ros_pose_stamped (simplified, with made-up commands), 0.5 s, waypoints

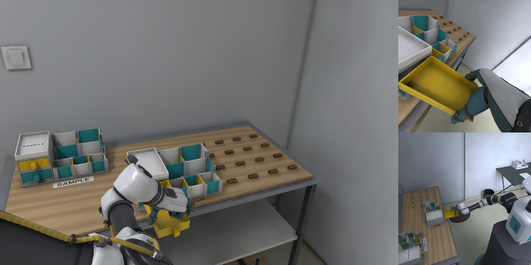R 351 -593 90, 22 1 -98, 7 -100 1, 92, tips 14 -8 124, 23 100 126, 6 99 126, -10 43 56, -22 42 50. Base. Camera -292 -395 692, 82 -36 -44, -39 -92 3
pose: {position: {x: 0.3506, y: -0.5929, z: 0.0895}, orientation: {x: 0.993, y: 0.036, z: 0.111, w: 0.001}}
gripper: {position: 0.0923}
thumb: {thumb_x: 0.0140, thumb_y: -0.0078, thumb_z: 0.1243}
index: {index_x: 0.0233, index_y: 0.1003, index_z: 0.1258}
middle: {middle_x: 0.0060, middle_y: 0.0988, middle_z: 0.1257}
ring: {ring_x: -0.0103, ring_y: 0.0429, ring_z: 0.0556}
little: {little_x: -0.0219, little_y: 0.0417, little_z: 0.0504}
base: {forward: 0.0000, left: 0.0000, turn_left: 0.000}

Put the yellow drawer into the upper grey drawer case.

pose: {position: {x: 0.3552, y: -0.5907, z: 0.0982}, orientation: {x: 0.997, y: 0.016, z: 0.070, w: 0.008}}
gripper: {position: 0.0775}
thumb: {thumb_x: 0.0146, thumb_y: 0.0095, thumb_z: 0.1273}
index: {index_x: 0.0225, index_y: 0.0914, index_z: 0.1277}
middle: {middle_x: 0.0061, middle_y: 0.0873, middle_z: 0.1261}
ring: {ring_x: -0.0105, ring_y: 0.0432, ring_z: 0.0552}
little: {little_x: -0.0213, little_y: 0.0413, little_z: 0.0507}
